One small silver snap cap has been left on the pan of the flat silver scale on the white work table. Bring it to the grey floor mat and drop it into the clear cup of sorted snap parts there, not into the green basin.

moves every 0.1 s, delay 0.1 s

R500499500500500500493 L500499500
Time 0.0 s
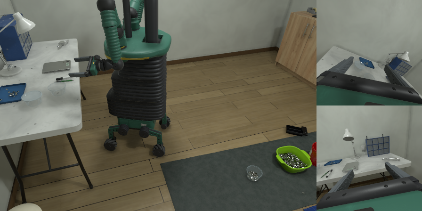C537 R381675759403515483481490598110e465589784 L375654549401511507503468595110e434571563

R496502500
R491507500500499499488
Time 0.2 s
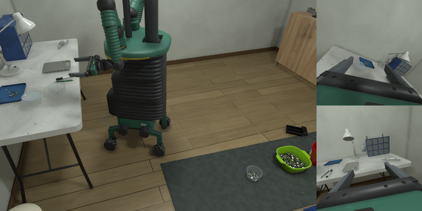C537 R381675759403515483481490598103e464590785 L375654549401511507503468595110e434571563

R480514500501497497500
R467521500501496495492
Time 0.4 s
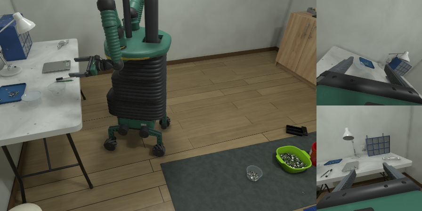C537 R377678759403516481479490597096e461592786 L375654549401511507503467595110e434571563

R458524497501496494500
R454524494501496494493
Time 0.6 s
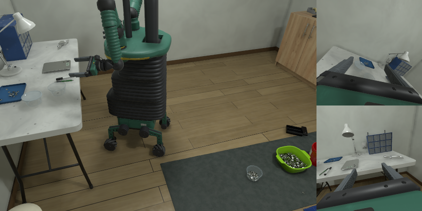C537 R368683759405520478475490596088e455596789 L375654549401511507503468595110e434571563

R453522490501496494500
R452520486502496494493
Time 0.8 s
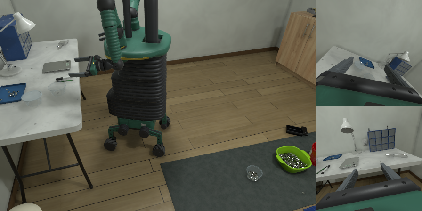C537 R358688756406524475472491596081e447600792 L375654549401511507503468595110e434571563

R453517482502496494500
R454513477501496494492
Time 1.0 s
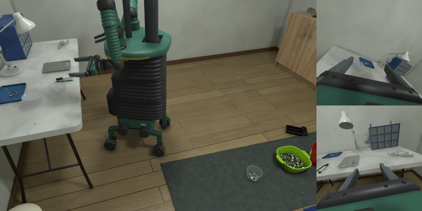C537 R348692753408528472468491594074e438603792 L375654549401511507503468595110e434571563

R458508470501496493500
R462504463502495493493
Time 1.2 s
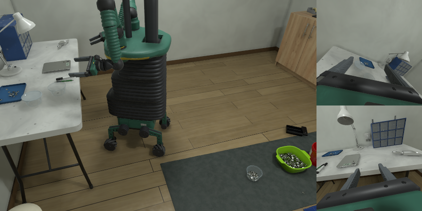C537 R339695746410532469465492593066e430604791 L375654549401511507503468595110e434571563

R467500458502495493500
R470499454502495493492
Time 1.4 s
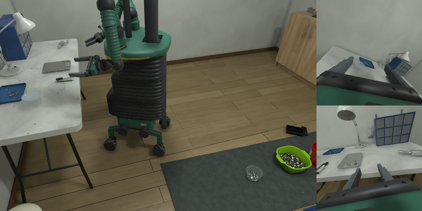C537 R332695738413537466461492592059e421603789 L375654549401511507503468595110e434571563

R475499452502494493500
R478501451502493492493
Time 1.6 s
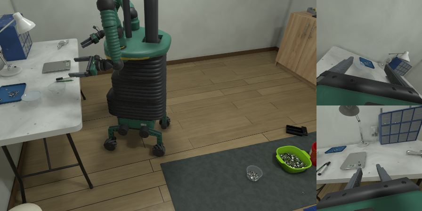C537 R326695727417541463456493590051e411601784 L375654549401511507503468595110e434571563

R475506456502493492500e460493475
R467512465502494492493e462503476
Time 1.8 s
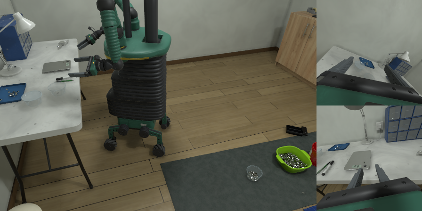C537 R321697717422547459451494587044e403600779 L375654549401511507503467595110e434571563

R462517471502494492500e464509476
R460519473502494492500e466514476
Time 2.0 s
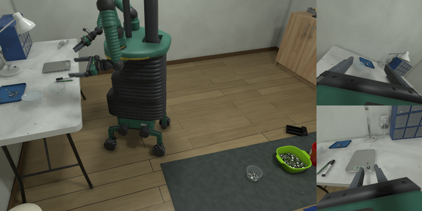C537 R313700711426552456447496585037e395602774 L375654549401511507503467595110e434571563

R463519475502494493500
R468517478501495494500
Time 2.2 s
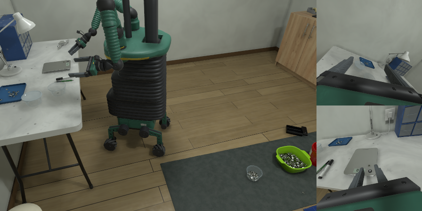C537 R305705705431556454443498582037e389606769 L375654549401511507503467595110e434571563

R476513484501496495500
R485508491501498496500
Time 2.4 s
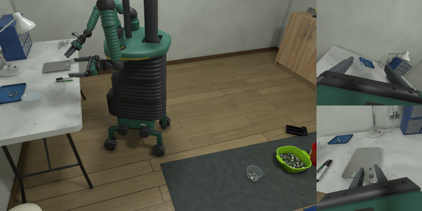C537 R299708700435559452440500580037e385611766 L375654549401511507503467595110e434571563

R493503497501499498500
R498500500
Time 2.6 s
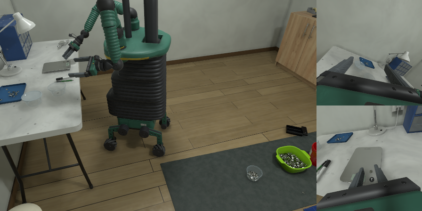C537 R297710699437560451439500579037e384612765 L375654549401511507503467594110e434571563

hold
hold
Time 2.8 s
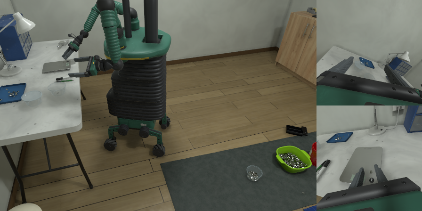C537 R297710699437561452439500579037e383612765 L375654549401511507503467595110e434571563

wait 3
R501498501
R502497501
hold
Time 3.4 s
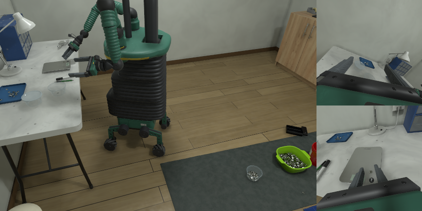C537 R297709699437561452439500579037e384611765 L375654549401511507503467595110e434571563

hold
R500499501500500500490
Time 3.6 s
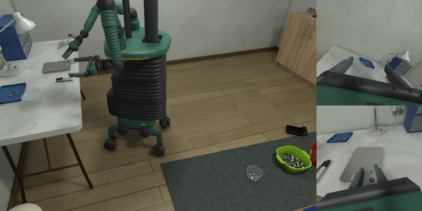C537 R297709699437561452439500579037e384611765 L375654549401511507503467594110e434571563

R497502499
R494507496
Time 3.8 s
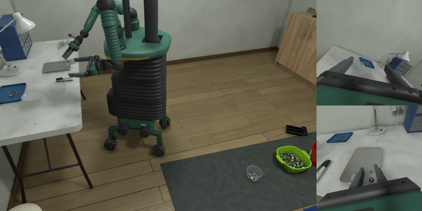C537 R297709699437561452439500579027e383612764 L375654549401511507503467594110e434571563

R493512495
R495515496
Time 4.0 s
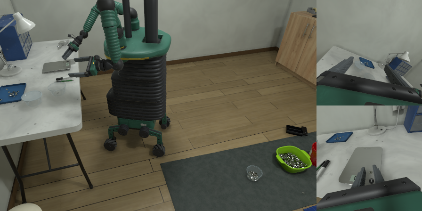C537 R295712698437561452439500579027e382615763 L375654549401511507503467595110e434571563

R497512498
R500507500
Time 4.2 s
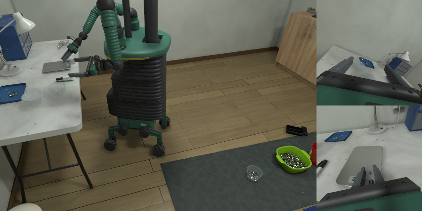C537 R294715697437561451439500579027e381618762 L375654549401511507503467594110e434571563

R501503501
hold
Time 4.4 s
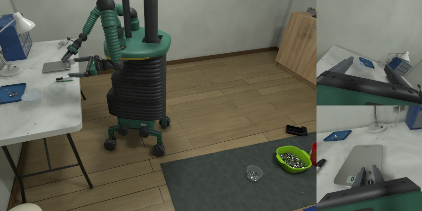C537 R294716697437560452439500579027e381619762 L375654549401511507503467595110e434571563

hold
R501500500500500500500
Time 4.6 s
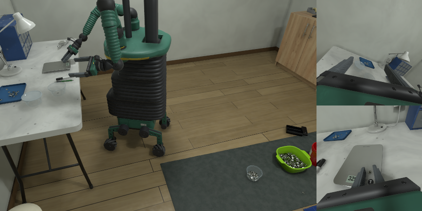C537 R294716697437560452439500579027e381619762 L375654549401511507503467594110e434571563

hold
hold
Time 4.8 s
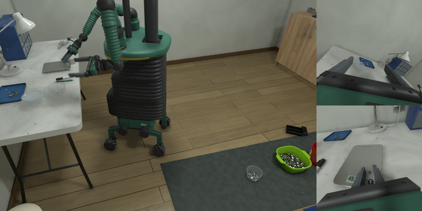C537 R294716697436560452439500579027e381619762 L375654549401511507503467594110e434571563

hold
R501500501500500500497
